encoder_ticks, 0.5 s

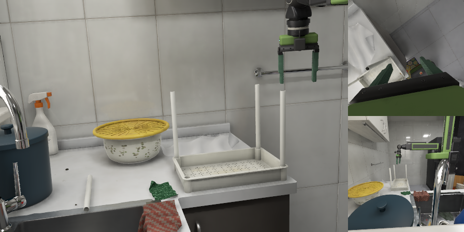R joints -6 60 -5 -83 -152, 659 46 290, 13 -7 -99, -37 -93 2, 90. Torso joints 844. Camera -378 619 420, 97 -14 -20, -16 -99 -6
1976,60,1993,1103,320,90,844

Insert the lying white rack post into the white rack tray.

1737,36,1781,1176,494,70,844
